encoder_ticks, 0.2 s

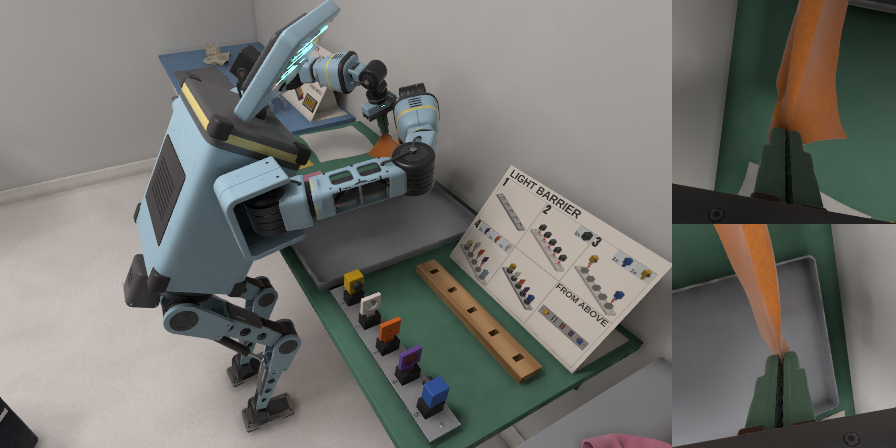R joints 130 18 -86 79 -97 91 -29, 620 -78 180, 27 -2 -96, 96 -1 27, 2. L joints 133 28 -91 85 -94 87 -32, 620 137 180, 28 1 -96, -96 0 -28, 2. Torso joints 351. Base. Camera -131 -988 830, 35 70 -62, 89 -45 0
3525,2256,1067,2950,945,3088,1723,2,3560,2362,1014,3020,982,3040,1682,2,351,0,0,2048

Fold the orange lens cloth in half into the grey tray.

3528,2310,1062,2997,911,3062,1714,1,3573,2325,996,3019,949,3008,1728,1,349,0,0,2048
